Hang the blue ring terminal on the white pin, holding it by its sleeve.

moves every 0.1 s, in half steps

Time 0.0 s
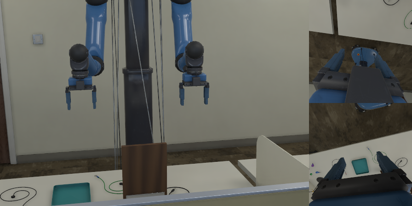C514 R421610675500600500599500512094e425577751 L540610686500600500401500488094e537576762

hold
R500504500 L500504500
R500512500e500514500 L500512500e500514500
R500526500e500528500 L501526502e500528500
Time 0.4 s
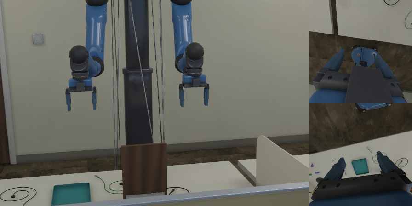C514 R421612675500600500599500512094e425578751 L540612686500600500401500489094e537577762

R500536500e500538500 L500538500e500538500
R500546500e501542502 L500546500e501542502
R500550500e501544502 L500550500e501544502
R500546500e501542502 L500546500e501542502
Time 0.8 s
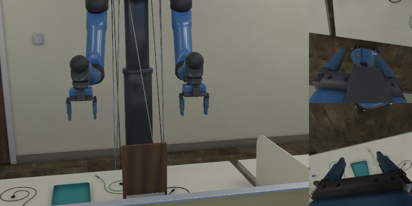C514 R421623675500600500599500512094e425587751 L540623686500600500401500489094e537586762

R501542502e501540502 L500540500e500540500
R501540502e501540502 L500538500e500540500
R500538500e500540500 L500540500e500540500
R500536500e499540498 L500536500e500540500
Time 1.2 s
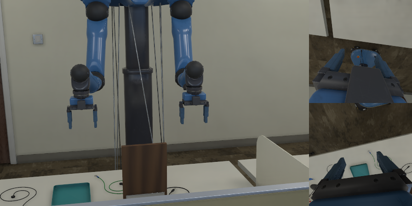C514 R421631675500600500599500512094e425596751 L540631686500600500401500489094e537595762

R500538500e500540500 L500538500e500540500
R500538500e500540500 L500538500e500540500
R500540500e500540500 L501540502e500540500
R500540500e500540500 L501540502e500540500
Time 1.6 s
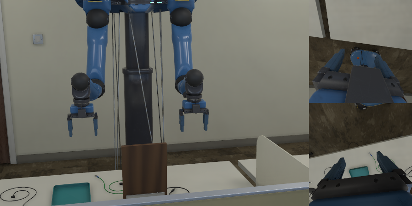C514 R421641675500600500599500512094e425604751 L540641686500600500401500489094e537604762

R500538500e500540500 L500538500e500540500
R500534500e500540500 L500534500e499540498
R500526500e499538496 L500526500e501538496
R498512501e499524498 L500514500e499524498
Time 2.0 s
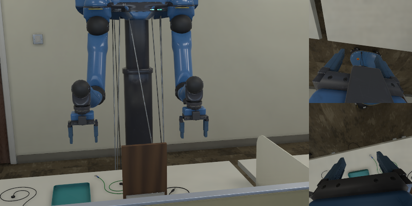C514 R421648675500600500599500512094e425613751 L540648686500600500401500489094e537613762

hold
R501500502
hold
hold
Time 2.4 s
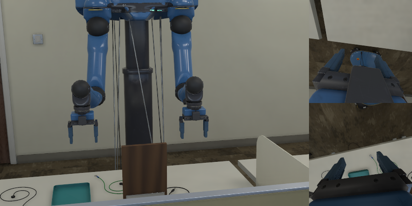C514 R421647675500600500599500512094e425614751 L540648686500600500401500489094e537613762

R501502497500498500460
R508508491500494500460
R516516483500486500460
R529532466500474500500
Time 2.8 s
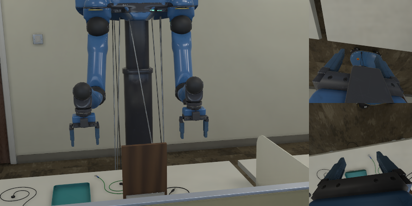C514 R423650672500600500598500520086e426614749 L540648686500600500401500489094e537613762

R542546452500464500500
R548554445500460500460 L500500500
R548558445498460501462
R543564451497462499500
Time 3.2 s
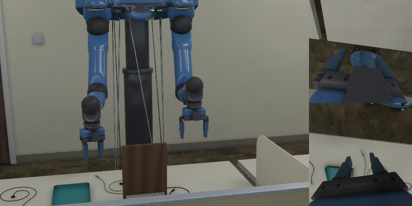C514 R433663660500600501588500548054e430608741 L540648686500600500401500489094e537613762

R534564460497468499500
R520552475498478501500
R509534489498490501500
R503516497499496498500
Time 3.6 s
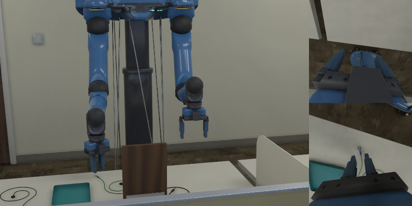C514 R437673655500600500581500559026e432604734 L540648686500600500401500489094e537613762

hold
hold
hold
R500510500498500501500
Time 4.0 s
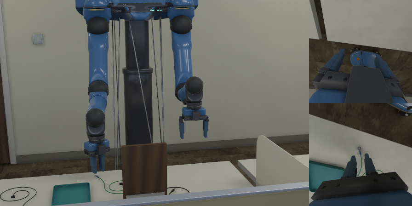C514 R437673655500600500580500560026e432604734 L540648686500600500401500489094e537613762

R500520500
R501524502
R501524502
R502522499
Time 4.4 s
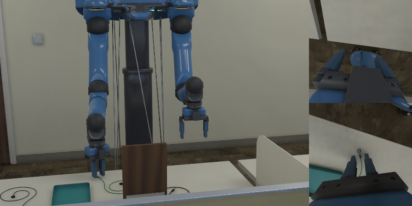C514 R437679656500600500580500560026e432603734 L540648686500600500401500489094e537613762

R502516499
R500508500
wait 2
R500500500500500500474
hold
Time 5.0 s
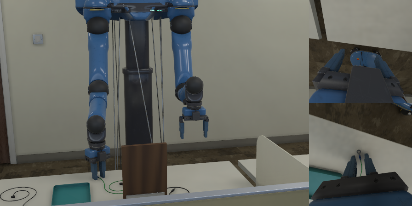C514 R437680655500600500580500560026e432603733 L540648686500600500401500489094e537613762

hold
hold
hold
hold
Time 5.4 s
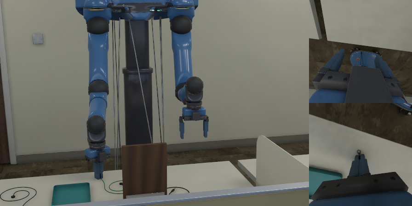C514 R438680655500600500580500560004e432603733 L540648686500600500401500489094e537613762

hold
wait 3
R500486500
R502468499501494502500
R507446496503480503500
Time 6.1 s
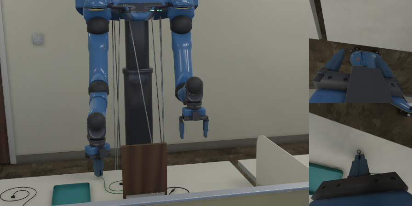C514 R438676655499600500578501563004e432603734 L540648686500600500401500489094e537613762

R512426490506464506500
R517424486509450510500
R520436483510442512500
R521446481509438514500
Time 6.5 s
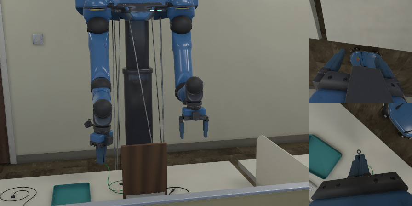C514 R442660652491600504548501588004e435599729 L540648686500600500401500489094e537613762

R521454481507438515500
R523458478505438515500
R523462478503438518500
R524464476501438518500
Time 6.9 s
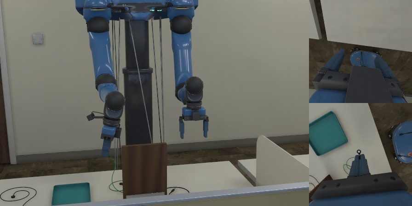C514 R446652647477597500502500600004e442594725 L540648686500600500401500489094e537613762

R526468475499438517500
R529468472495438516500
R529470472493438517500
R531470472491438518500
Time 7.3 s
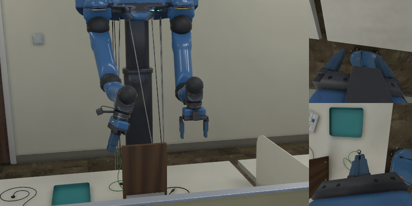C514 R453645641468593483455501590004e447594726 L540648686500600500401500489094e537613762

R535472470489440518500
R539472469486440517500
R542472466486440515500
R543472464483440514500
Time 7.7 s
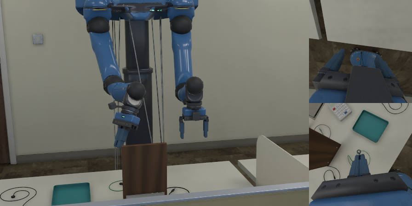C514 R462638633470586460420500560004e451597731 L540648686500600500401500489094e537613762

R550472464479440513500
R553472461476440510500
R556474458473442508500
R561478452473444506500
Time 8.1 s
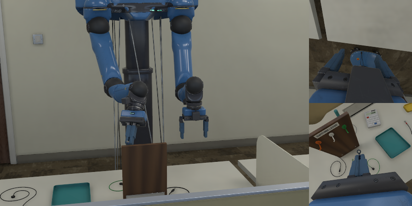C514 R474633624487575435402500519004e451601735 L540648686500600500401500489094e537613762

R561484448471448503500
R549490449475460499500
R536496453481474500500
R522502462489486497500
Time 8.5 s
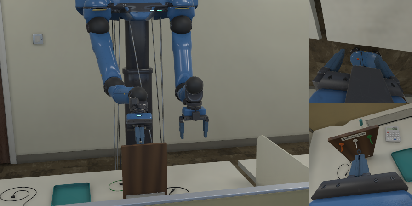C514 R484631613505563422400499493004e451600734 L540648686500600500401500489094e537613762

R511504474495494497500
R502504487497498499500
hold
hold
hold
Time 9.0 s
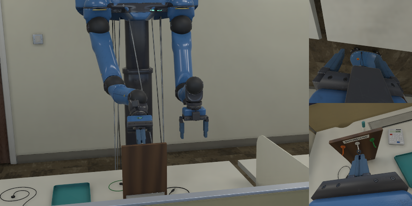C514 R484632611507561421400500491004e451597731 L540648686500600500401500489094e537613762

R500502500
R502506499
R501506497
R501506497
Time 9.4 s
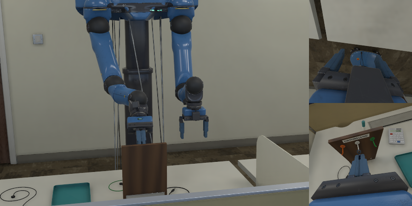C514 R484633610507561421400500491004e451597731 L540648686500600500401500489094e537613762

R501504496498500501500
R500504494
R500506494496500499500
R500504494494500500500
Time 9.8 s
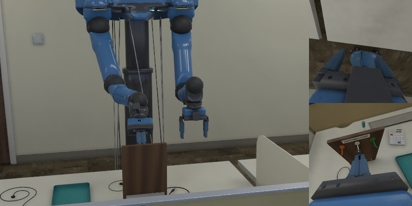C514 R485634609507560420400500491004e451596730 L540648686500600500401500489094e537613762

R500506494491500499500
R502504493489500497500
R501506491487500498500
R503506489485500500500
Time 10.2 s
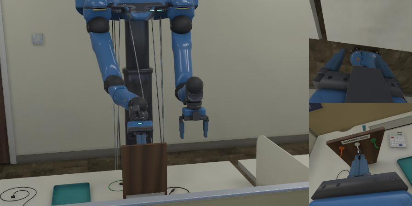C514 R485635607508553416400501491004e451597731 L540648686500600500401500489094e537613762

R503504489485500500500
R503502489487500498500
R502502487489500497500
R500500487489500499500
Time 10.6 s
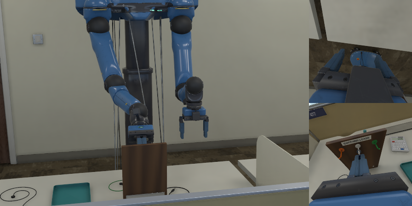C514 R485636604508544411400500491004e452596730 L540648686500600500401500489094e537613762

R501500489494500500500
R502500493496500499500
hold
hold
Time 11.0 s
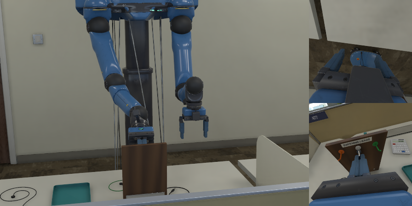C514 R486636603508541409400500491004e452594729 L540648686500600500401500489094e537613762

hold
R500500500500500500540
R500500500500500500540
R500500500500500500540
R500500500500500500540
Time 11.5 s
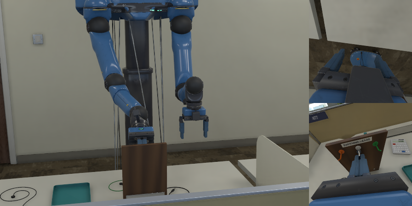C514 R486636603508541409400500491005e452594729 L540648686500600500401500489094e537613762

R500500500500500500540
R500498500500500500540
R500498500500500500530
hold
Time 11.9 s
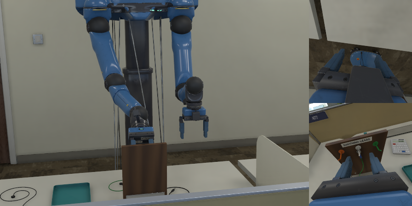C514 R486636603508541409400500491060e452594728 L540648686500600500401500489094e537613762

hold
hold
hold
hold
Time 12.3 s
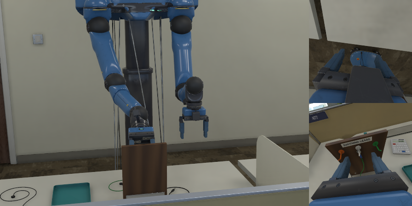C514 R486636602508541409400500491064e452594728 L540648686500600500401500489094e537613762

hold
hold
R499500504
R498500513
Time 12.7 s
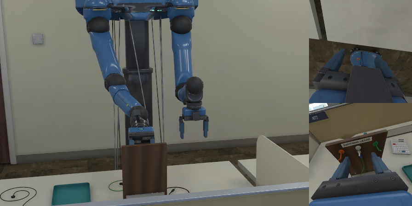C514 R486636603508541409400500491064e452594729 L540648686500600500401500489094e537613762

R496498526503500501500
R495494544
R494488556506500500500
R493480567513500500500
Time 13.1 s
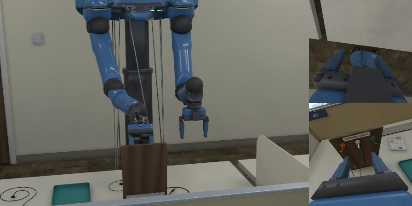C514 R485635612508543410400500491064e450603738 L540648686500600500401500489094e537613762

R495474564515500502500
R496474556518500503500
R496476541515500502500
R498484526511500501500
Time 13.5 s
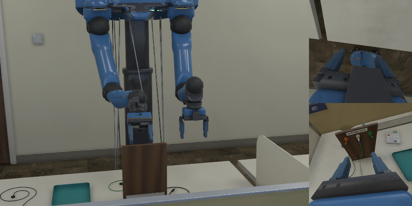C514 R484630624508554416400500491064e447609746 L540648686500600500401500489094e537613762

R500492513
R499496504
hold
hold
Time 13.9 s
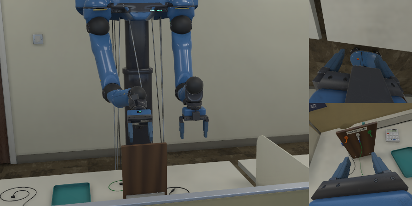C514 R484629626508556417400500491064e447610746 L540648686500600500401500489094e537613762

hold
hold
hold
hold
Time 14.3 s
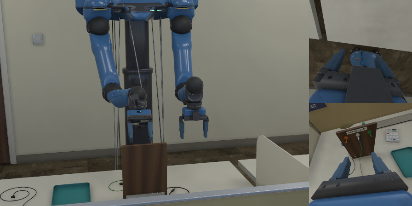C514 R484629626508556417400500491064e447610746 L540648686500600500401500489094e537613762

hold
hold
hold
hold
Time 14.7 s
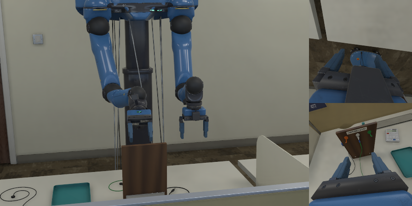C514 R484629626508556417400500491064e447610746 L540648686500600500401500489094e537613762

hold
hold
hold
hold
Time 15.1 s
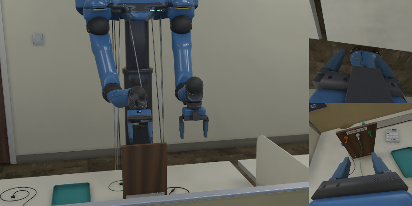C514 R484629626508556417400500491064e447610746 L540648686500600500401500489094e537613762

hold
hold
hold
hold
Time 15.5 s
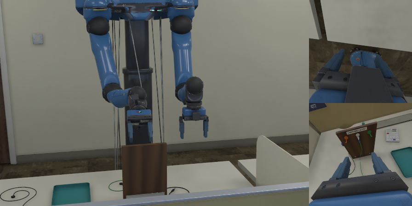C514 R484629626508556417400500491064e447610746 L540648686500600500401500489094e537613762

done
